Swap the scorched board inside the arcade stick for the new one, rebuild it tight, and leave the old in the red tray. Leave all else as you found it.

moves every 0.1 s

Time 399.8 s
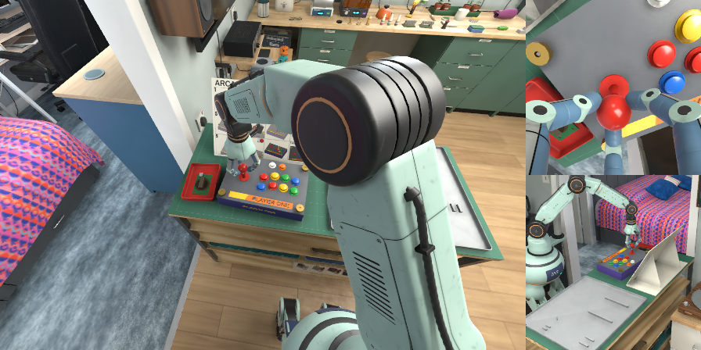C556 R481638351500600500533500406028t500478646i520511646m480511646e522533287

R500503500
R500504500
R500503500
R500503500
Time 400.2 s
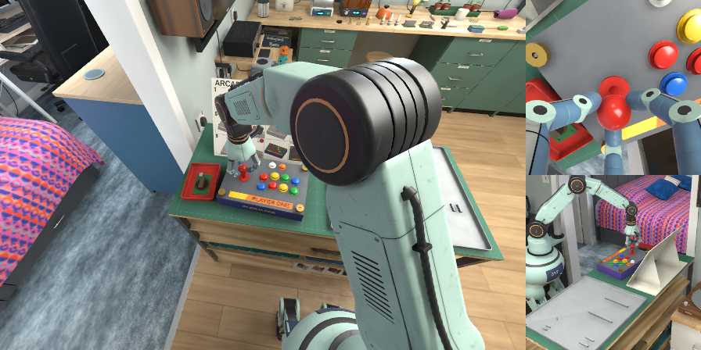C556 R481640351500600500533500406028t500478646i520511646m480511646e521533288

R500503500
R500504500
R500503500
R500500500
hold
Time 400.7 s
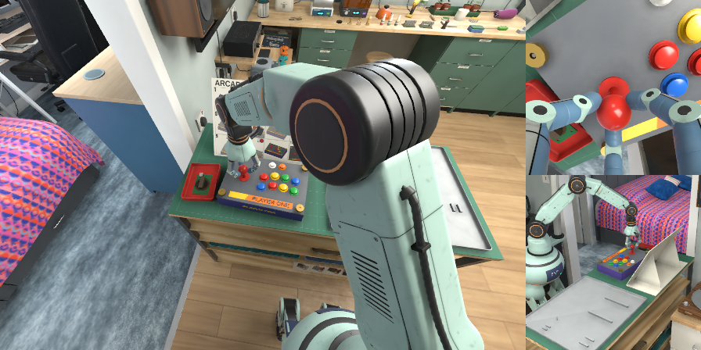C556 R481640351500600500533500406028t500478646i520511646m481511646e521534288

hold
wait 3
R500500500500525500500
R501500500500550500500
R501500500500559500500m510492495
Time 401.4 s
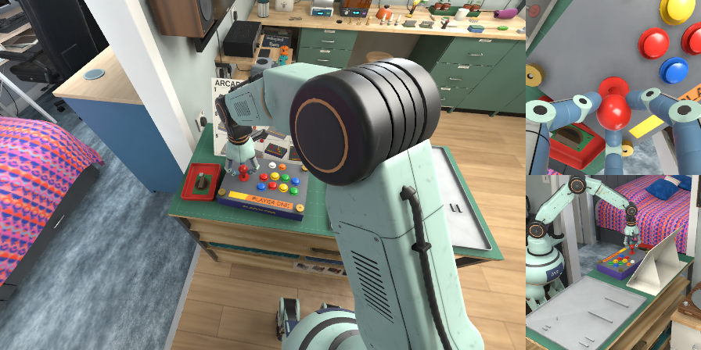C556 R481640351500600501497501400028t500478646i520511646m481511646e521534288

R500500500499559500500
R500500500499560500500
R500500500500560500500
R500500500500559499500
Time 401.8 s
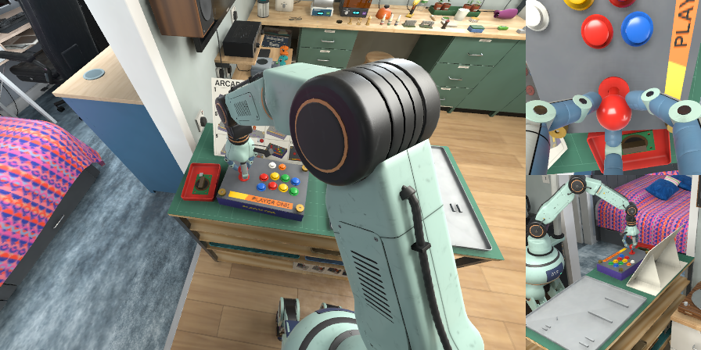C556 R481641351500600500421500439028t500478646i520511646m481511646e521534288

R500500500499560500500
R500500500500560500500
R500500500500560500500
R500500500500560500500
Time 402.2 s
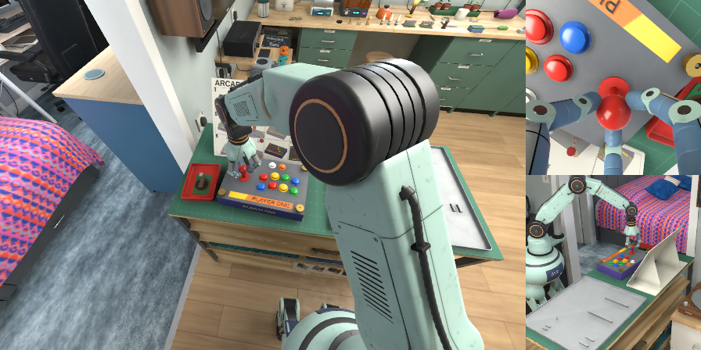C556 R481641350501600500403500524028t500478646i520510646m481511646e521534288

R500500500500560500500
R500500500500561500500
R500500500500560500500
R500500501500559501500
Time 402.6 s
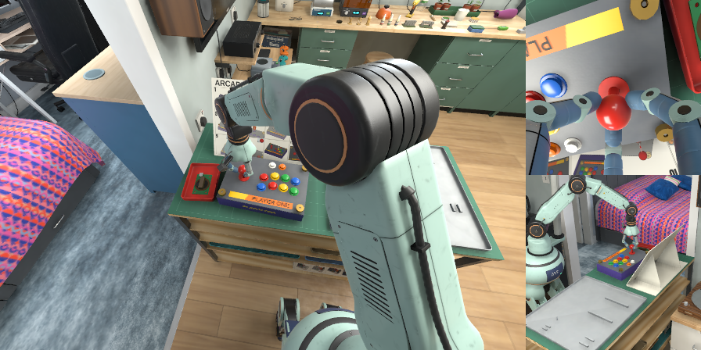C556 R481641350501600500458500591028t500478646i520510646m481511646e521534288

R500500501500560501500
R500500500500560500500
R500500500500560500500
R500500500500559500500
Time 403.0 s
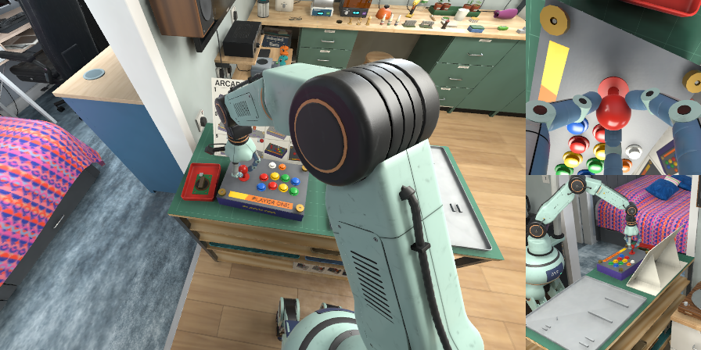C556 R481641350500600500544500590028t500478646i520510646m481511646e521534288

R501500501500560500500
R501500501500560500500t500509496m509492495
R500500500500560500500t500507497i492497497m507494497
R500500500500560500500t500503499i497499499m503498499
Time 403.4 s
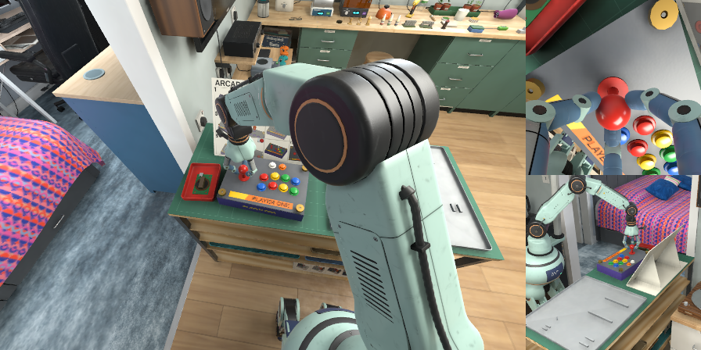C556 R481641351500600500598500521029t500478646i520510646m480510646e521534288

R500500500500552500500t500499500i501501500m499501500
R501500500500511500500t500497500i503502500m498502500
R501500500500466500500t500495500i505503500m496503500
R500500500500444500500t500494500i505504500m495503500
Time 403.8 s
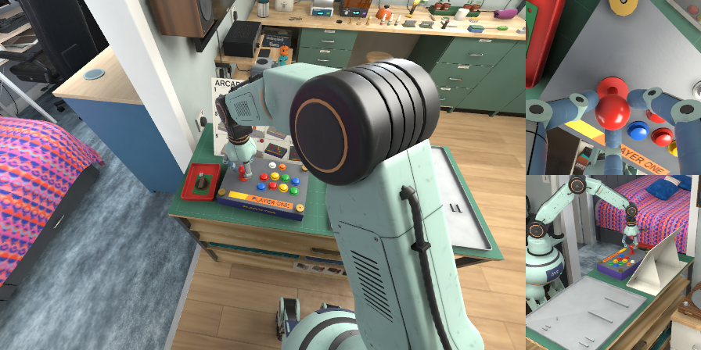C556 R481641350500600500600500503035t500474646i523512646m478512646e521534288

R500500500500440500500t500495500
R500500500500440500500t500498500
R500500500500440500500
R500500500500440500500
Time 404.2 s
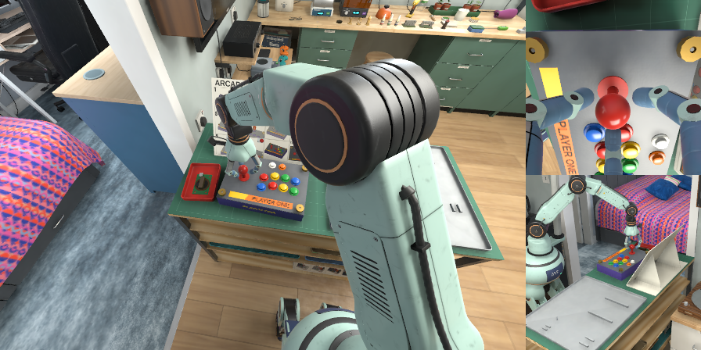C556 R481641351500600500559500580044t500470646i526515646m474515646e521534288

R500500500500441500500
R500500500500441500500
R500500500500440500500
R500500500500440500500
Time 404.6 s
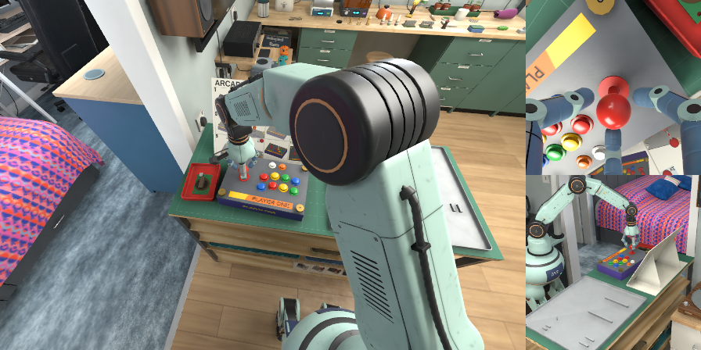C556 R481641350500600500475500597044t500470646i526515646m474515646e521534288

R500500500500440500500
R500500500500440500500
R500500500500440500500
R500500500500441500500
